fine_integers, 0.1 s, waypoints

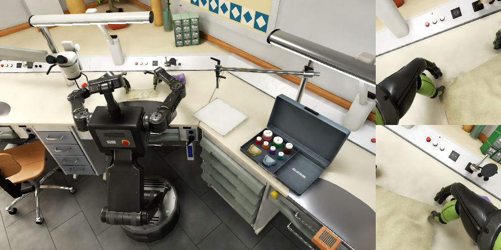R 678 -57 25, -6 24 -97, 99 14 -2, 28, tips 15 25 124, 24 68 125, 6 67 125, -10 40 66, -21 39 59. L 638 158 26, 0 -32 -95, -99 -15 5, 27, tips 14 -26 125, 23 -68 125, 7 -68 125, -10 -40 66, -21 -39 59. Base. Camera -938 -536 1235, 69 10 -71, 8 -99 -6
67795,-5708,2535,-19263,-22085,-2160,2758,1548,2532,12439,2390,6836,12524,616,6744,12546,-997,4023,6620,-2120,3868,5921,63839,15819,2609,21887,-18626,3046,2689,1449,-2592,12483,2341,-6753,12510,661,-6808,12522,-997,-4019,6599,-2141,-3877,5929,0,0,0

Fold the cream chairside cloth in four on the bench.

69290,-5581,4035,-19554,-22501,-3212,2761,1534,2572,12435,2392,6837,12521,620,6761,12553,-1000,4026,6638,-2091,3870,5921,65832,15988,4609,22089,-18949,3484,2691,1445,-2603,12483,2326,-6777,12489,628,-6868,12514,-999,-4014,6555,-2116,-3879,5931,-18,2,0
